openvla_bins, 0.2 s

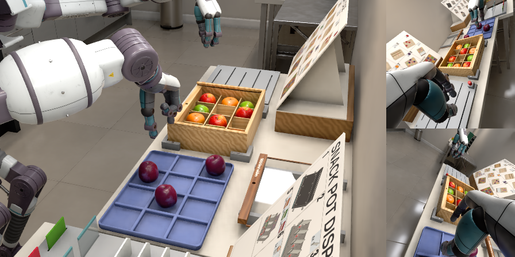R -76 -12 1088, 2 86 50, 51 -44 74, 35, tips 21 20 153, 22 96 154, 9 55 93. L 48 -303 1512, 1 87 50, -45 -44 78, 16, tips 22 -40 153, 34 -76 155, 9 -76 154. Base. Camera 1459, -1 -86 -50

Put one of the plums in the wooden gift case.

113 150 104 128 126 127 76 128 128 128 128 128 128 128 128 128 128 128 128 128 128 128 33 128 128 128 128 128 128 128 128 128 128 128 128
